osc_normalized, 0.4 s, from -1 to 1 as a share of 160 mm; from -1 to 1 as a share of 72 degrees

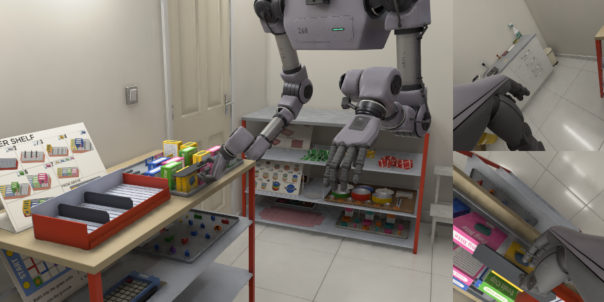R 187 -445 92, 35 -92 -17, -7 16 -98, 21, tips 15 29 124, 22 65 125, 5 65 126, -11 40 66, -27 37 60. L 380 280 269, 0 0 -100, -100 0 0, 96, tips 15 12 123, 26 -105 124, 5 -106 125, -16 -106 122, -40 -102 103. Base. Camera 1187 748 558, -67 -70 -25, -72 69 -1

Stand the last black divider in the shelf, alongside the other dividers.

[0.039, -0.102, -0.023, 0.000, 0.000, 0.000, 0.54, 0.000, 0.000, 0.000, 0.000, 0.000, 0.000, 0.000, 0.000, 0.000, 0.000, 0.000, 0.000, 0.000, 0.000, 0.000, 0.000, 0.000, 0.000, 0.000, 0.000, 0.000, -1.00, 0.000, 0.000, 0.000, 0.000, 0.000, 0.000, 0.000, 0.000, 0.000, 0.000, 0.000, 0.000, 0.000, 0.000, 0.000, 0.000, 0.000, 0.000]
